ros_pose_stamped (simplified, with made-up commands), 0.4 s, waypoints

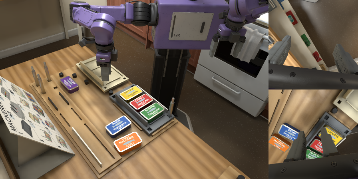R 421 -401 199, 1 0 -100, -99 13 -1, 34. L 345 96 258, 0 0 -100, 0 100 0, 94. Base. Camera 1132 -341 757, -74 6 -67, 4 100 4
right_pose: {position: {x: 0.4214, y: -0.4013, z: 0.1986}, orientation: {x: -0.661, y: 0.750, z: 0.000, w: 0.003}}
right_gripper: {position: 0.0336}
left_pose: {position: {x: 0.3455, y: 0.0963, z: 0.2578}, orientation: {x: 0.000, y: -1.000, z: 0.000, w: 0.001}}
left_gripper: {position: 0.0940}
base: {forward: 0.0000, left: 0.0000, turn_left: 0.000}

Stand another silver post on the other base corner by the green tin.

right_pose: {position: {x: 0.3779, y: -0.5639, z: 0.1878}, orientation: {x: -0.661, y: 0.751, z: -0.002, w: -0.002}}
left_pose: {position: {x: 0.3457, y: 0.0965, z: 0.2578}, orientation: {x: 0.000, y: -1.000, z: 0.000, w: 0.000}}
base: {forward: -0.0001, left: 0.0000, turn_left: 0.001}
